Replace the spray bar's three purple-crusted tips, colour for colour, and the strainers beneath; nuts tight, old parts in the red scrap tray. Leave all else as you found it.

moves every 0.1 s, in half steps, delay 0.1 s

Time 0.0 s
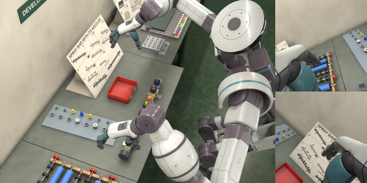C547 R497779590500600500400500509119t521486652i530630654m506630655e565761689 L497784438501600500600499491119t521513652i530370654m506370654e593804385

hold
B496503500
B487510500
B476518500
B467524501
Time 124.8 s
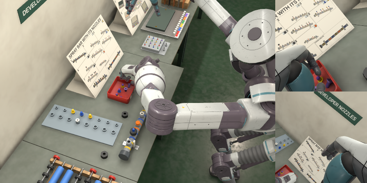C547 R517727592500600500400500509119t521486652i530630654m506630655e589738671 L504839580494600503585506448010t524463633i526421636m508446591e538754452

L499412498502498499500m500500501e514444491
L490402488500496500500
L468416464499494498500
L446444442499494498500
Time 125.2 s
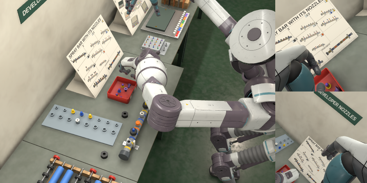C547 R517727592500600500400500509119t521486652i530630654m506630655e589738671 L502821579494600503586507450011t524464633i526419635m508446593e541744448

L429474424e519492443
L423494419500496500500e517504444
L422500417500494500500e517510444
L424502418500494500500e515512453
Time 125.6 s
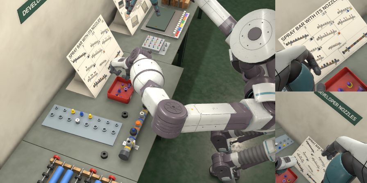C547 R517727591500600500400500509119t521486652i530630654m506630655e589739671 L487816563495600503588506453011t524464633i526419635m508446593e544744436

L423496416500494500500e516510454
L423500416500494500500e515512457
L424500418501494502500e514510463
L424500418501494502500
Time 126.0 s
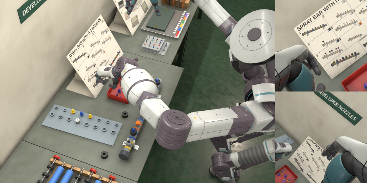C547 R517727592500600500400500509119t521486652i530630654m506630655e589738671 L470816545495600503590506456011t524464633i526419635m508446593e547746428

L424502418500494500500
L423502416498494501500e508514479
L423502416498494501500e507512481
L425510419500494500500e503518486
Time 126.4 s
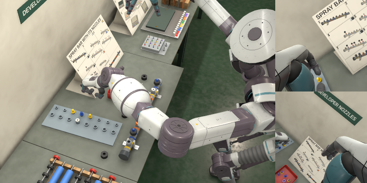C547 R517727592500600500400500509119t521486652i530630654m506630655e589739671 L454816528495600502592506460011t524464633i526419635m508446593e549750422

L433536428501494502500e499526491
L446566442499494503500
L462588458498494501500
L474590474e494542502
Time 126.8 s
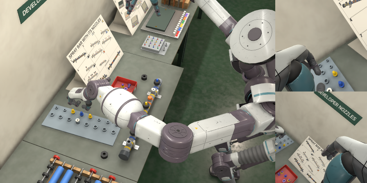C547 R517727591500600500400500509119t521486652i530630654m506630655e589738671 L441825514495600502593506464011t524464633i526419635m508446593e548757422

L483578485501496502500e493536504
L489554490e497524502
L497528495
hold
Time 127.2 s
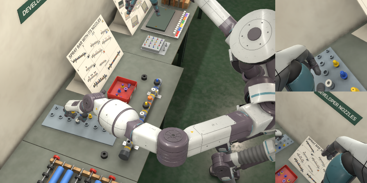C547 R517727592500600500400500509119t521486652i530630654m506630655e589738671 L437840510495600503594506466011t524464633i526419635m508446593e547763422

hold
hold
L504516510
L506530517
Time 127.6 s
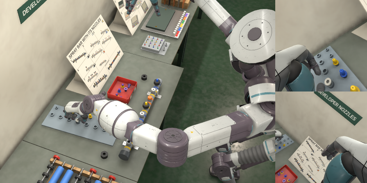C547 R517727592500600500400500509119t521486652i530630654m506630655e589738671 L437840510494600503594506466011t524464633i526419635m508446593e547763422

L505532516498500501500
L502520506
L500510500
hold
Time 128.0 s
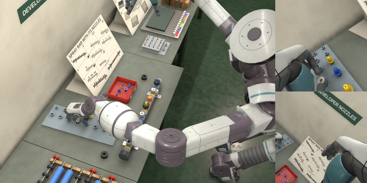C547 R517727592500600500400500509119t521486652i530630654m506630655e589738671 L438846513494600502594506466011t524464633i526419635m508446593e546766424

hold
Lt500498500i500502500
Lt500495500i500505500
hold
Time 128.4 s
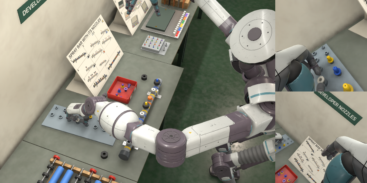C547 R517727592500600500400500509119t521486652i530630654m506630655e589738671 L438846513494600502594506466008t524462633i526421635m508446593e546766424

Li500505500
Lt500498500i500505500
Lt500498500i500501500
Lt500501499i500501499
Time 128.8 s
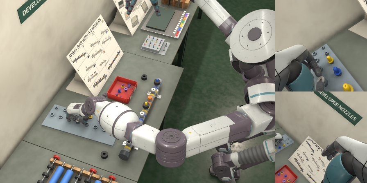C547 R517727592500600500400500509119t521486652i530630654m506630655e589738671 L438846513494600502594507466003t524460634i526425636m508446593e546766424

Lt501499498i501503498m500500497
Lm500501496
Lt501496499i501505499m500500496
Li500505498m500500496
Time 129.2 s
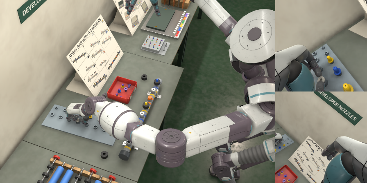C547 R517727592500600500400500509119t521486652i530630654m506630655e589738671 L438846513494600502594506466004t525460633i527426635m508446589e546766424

Lt500495498i501506498m500500496
Lt500494498m500500496
L500500500m500500496
L500492500m500500496
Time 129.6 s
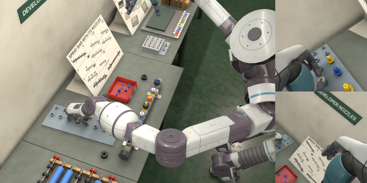C547 R517727592500600500400500509119t521486652i530630654m506630655e589738671 L438846513494600502594506466003t524460633i527426636m508446584e546766424

L500480500
L501468502i501507497m500499497
L501456502e501472502
L500436500
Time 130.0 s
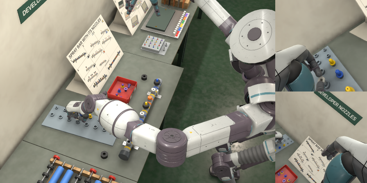C547 R517727591500600500400500509119t521486652i530630654m506630655e589738671 L438840513494600502594507466004t524460634i527426636m508445580e547762423

L502412499m500499499
L514400491e514456484
Re500500500 L529404482e524452471
L556432465e540464447
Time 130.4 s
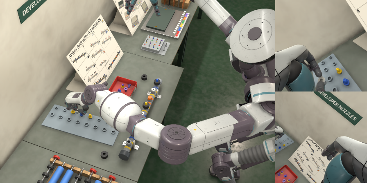C547 R517727592500600500400500509119t521486652i530630654m506630655e589738671 L441820511493600502594507466004t524460634i527426636m508444579e550753419

L582468450e552478425
L595490440501500497500e563490413
L595496437e565496416
L598504438e567506420
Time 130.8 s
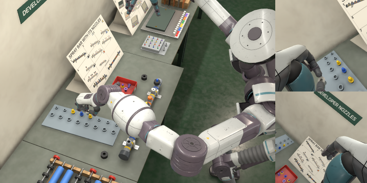C547 R517727591500600500400500509119t521486652i530630654m506630655e589738671 L460816499493600502594507466004t524460634i527426636m508444579e563750402

L597502441e573508421
L596504439e577514423
L596502439e580512428
L596502439e584518430
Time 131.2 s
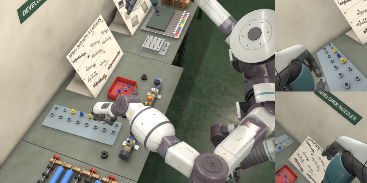C547 R517727592500600500400500509119t521486652i530630654m506630655e589738671 L480816486493600502594507466004t524460634i527426636m508444579e580753385

L596502439e587520436
L593506441e589524439
L586510445e584526449
L564524459
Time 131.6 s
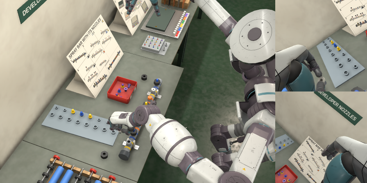C547 R517727592500600500400500509119t521486652i530630654m506630655e589738671 L500816474493600502594507466004t524460634i527426636m508444579e598758372

L539534475
L515526490
L505512497
hold
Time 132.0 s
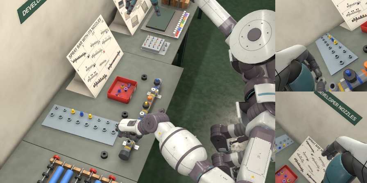C547 R517727592500600500400500509119t521486652i530630654m506630655e589739671 L505821471494600502594506466004t524460634i527426636m508444579e604761369

hold
L503514508
L507528515
L506532513
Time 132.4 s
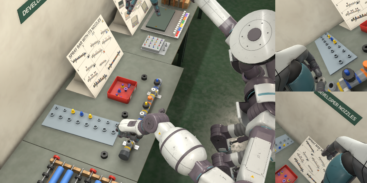C547 R517727591500600500400500509119t521486652i530630654m506630655e589739671 L506824472494600502594506466004t524460634i527426636m508444579e603762369

L503526505
L501520502
L500516500
L500516500
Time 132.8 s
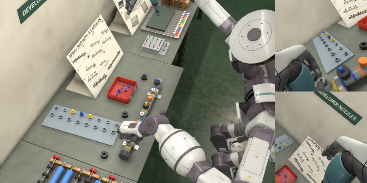C547 R517727591500600500400500509119t521486652i530630654m506630655e589739671 L506829473494600502594506466004t524460634i527426636m508444579e602763369

L500516500
L500516500
L500514500e498498501
L500512500e498496501
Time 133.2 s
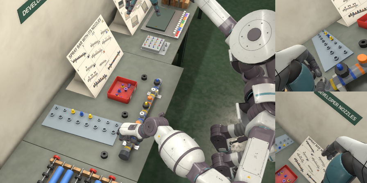C547 R517727592500600500400500509119t521486652i530630654m506630655e589738671 L506832473495600502594506466004t524460634i527426636m508444579e601764370

L500506500t500496498i501505497
Lt500499499i500502499
Lt500501500i500499500
hold
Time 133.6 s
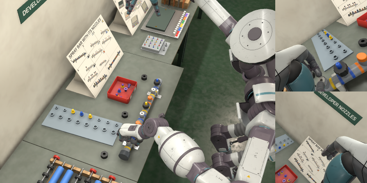C547 R517727592500600500400500509119t521486652i530630654m506630655e589738671 L506833473494600502594506466005t524460633i527426636m508444579e601763370

Lt500501500i500498500
Lt500502500
Lt500504500i500497500
Lt500507501i499494500m500501504
Lt500504500m500500507
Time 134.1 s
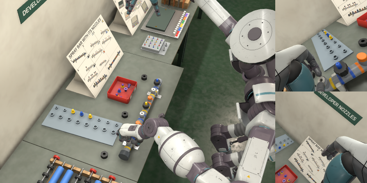C547 R517727592500600500400500509119t521486652i530630654m506630655e589738671 L506833473494600502594506466011t524465633i527422636m508445580e601763370

Lt500501500m500500507
Lt500498499i500500499m500500507
Lt500498500m500501506
Lm500501505
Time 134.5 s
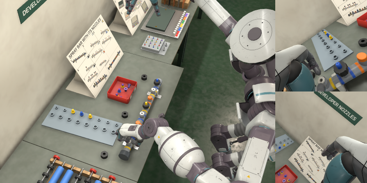C547 R517727592500600500400500509119t521486652i530630654m506630655e589738671 L506833473494600502594506466012t524465633i526419635m508445590e601763370

hold
Lm500500502
L500496500
L500476500
L500452500
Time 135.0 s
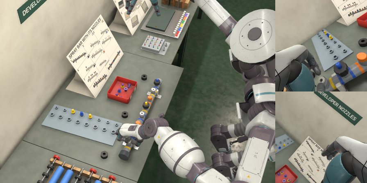C547 R517727592500600500400500509119t521486652i530630654m506630655e589738671 L506832473494600502594506466011t524464633i526419635m508446593e602763369

L500438500
L502440499
L500460500
L500486500
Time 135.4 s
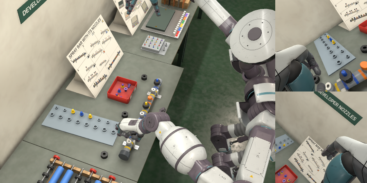C547 R517727592500600500400500509119t521486652i530630654m506630655e589738671 L506820473494600502594506466011t524464633i526419635m508446593e603761369

hold
hold
Li500500501
Lt500504505i498495507
Lt500517516i496480517
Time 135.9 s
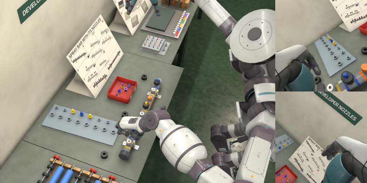C547 R517727592500600500400500509119t521486652i530630654m506630655e589738671 L506819473494600502594506466011t524464634i526419636m508446593e603761369

Lt500531519i496463517
Lt501539513i498464509
Lt499531503i500474500
Lt497517498
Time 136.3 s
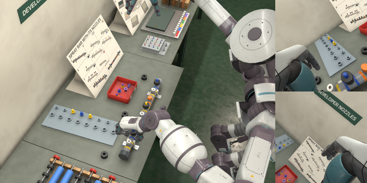C547 R517727592500600500400500509119t521486652i530630654m506630655e589738671 L506819473494600502594506466070t525502654i521378654m508446593e603761369

Lt497508498
hold
L497498502t499494501i500501500
L484488512t500489501i500505501e481482512
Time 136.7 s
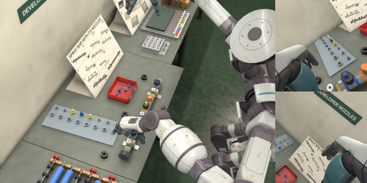C547 R517727592500600500400500509119t521486652i530630654m506630655e589738671 L506819473494600502594506466085t521514652i522371653m508446593e602761369

L469478526t500487501i500507502
L446480549499500498500t500489500i500509501
L427492565t500490500i500510501
L417498574499500498500t500490500i500510500e403472568
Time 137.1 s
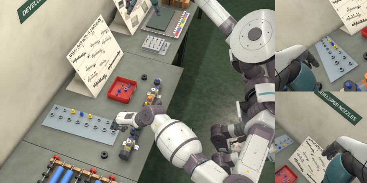C547 R517727591500600500400500509119t521486652i530630654m506630655e589738671 L498816480495600502594505466064t522498653i522381655m508446593e589755377

L415500575499500498500t500489500i500510500e408470572
L415498575t500489500i500511500e413474576
L417498574500500500500t500489500i500511500e416480581
L417500574499500498500t500490500i500511500
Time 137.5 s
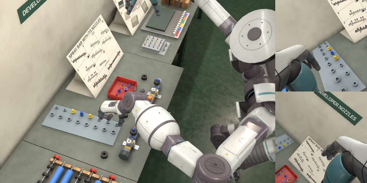C547 R517727592500600500400500509119t521486652i530630654m506630655e589738671 L480816496497600501594503466044t522485653i522394655m508446593e570749394

L414502573t500491500i500510500
L416514572t500492500i500510500e430502587
L421528566500500500500t500492500i501511500e436508586
L439552553t500491500i501511500e448522568
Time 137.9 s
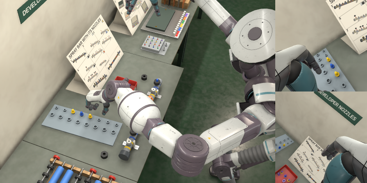C547 R517727592500600500400500509119t521486652i530630654m506630655e589738671 L462818512499600500594501466027t522474653i522407655m508446593e555749413

L456576535498498501500t500491500i501511500e463534550
L474576519t500499499i500504499m500500499e474534533
L485562510t501495499i501507499m500500497e486530516
L493534504501500502500t500499500i500502500m500500501e493520507
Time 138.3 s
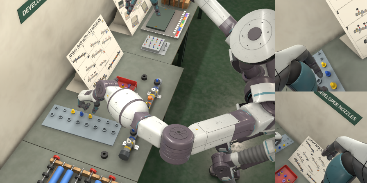C547 R517727592500600500400500509119t521486652i530630654m506630655e589738671 L454832519501600499594499467014t522466653i523418654m508446592e549756421

L498512501t500498501m500500501e498506501
Lt500501500
Lt500496499i501505499m500500498
L501502502t500499500i500501500m500499500
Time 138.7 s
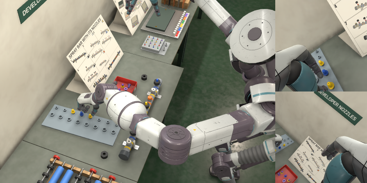C547 R517727592500600500400500509119t521486652i530630654m506630655e589738671 L453835520500600500594500467011t522464653i523420655m508446593e549756421

L504522507t500496499i500503499m500500499
L506542513t499501501i499498501m500500501
L504544510
L500528504
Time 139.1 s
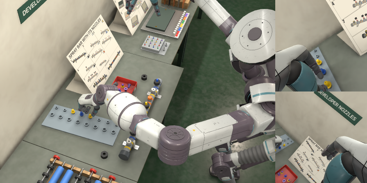C547 R517727592500600500400500509119t521486652i530630654m506630655e589738671 L454840521500600500594500467008t522462653i523422655m509446592e548760422

L500512500
L502504499
hold
Lt500497500i500504500
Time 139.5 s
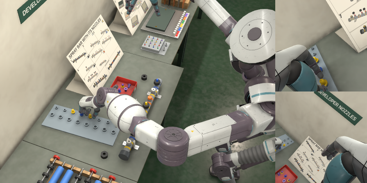C547 R517727592500600500400500509119t521486652i530630654m506630655e589738671 L454843521500600500594500467010t521463654i523421655m509446593e547761422

Lt500493500i501507500
Li501507500
Lt500494500i501507500
Li500503500
